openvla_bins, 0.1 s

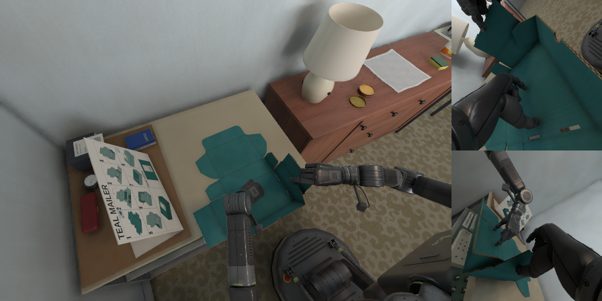R 270 106 753, -64 9 76, -77 -10 -63, 39, tips 14 9 125, 15 83 125, 6 44 75, -10 40 66, -22 39 60. L 95 188 830, -18 33 93, -81 48 -32, 49, tips 15 -3 124, 15 -90 126, 6 -43 74, -10 -40 66, -21 -39 60. Base. Camera 1629, 4 -49 -87

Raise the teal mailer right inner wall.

128 127 129 126 128 126 97 128 128 128 128 128 128 128 128 128 128 128 128 128 128 128 128 128 128 128 128 128 90 128 128 128 128 128 128 128 128 128 128 128 128 128 128 128 128 128 128
